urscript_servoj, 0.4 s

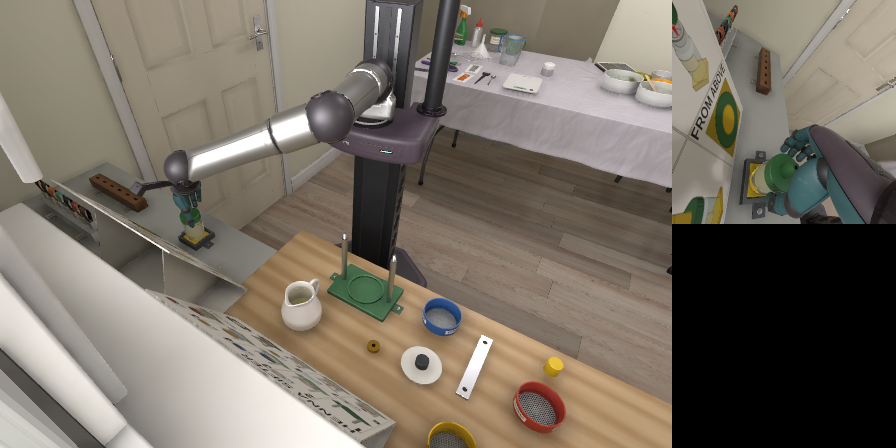R joints -6 81 -66 77 37 56 78, 479 -363 93, 1 1 -100, -60 -80 -2, 61, tips 15 9 124, 21 85 125, 4 85 126, -13 85 121, -28 87 109. Torso joints 718. Base. Camera 1053 343 771, -69 -31 -66, -41 91 0
servoj([-0.1001, 1.4150, -1.1535, 1.3524, 0.6491, 0.9712, 1.3676])
rq_move(93)
set_thumb([0.015, 0.009, 0.124])
set_index([0.021, 0.085, 0.125])
set_middle([0.004, 0.085, 0.126])
set_ring([-0.013, 0.085, 0.121])
set_little([-0.028, 0.087, 0.109])
set_torso([0.718])
set_base([0.000, 0.000, 0.0000])

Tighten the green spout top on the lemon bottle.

servoj([0.1285, 0.9997, -0.6424, 1.7273, 0.5403, 0.0853, 0.3708])
rq_move(94)
set_index([0.021, 0.084, 0.125])
set_ring([-0.013, 0.084, 0.122])
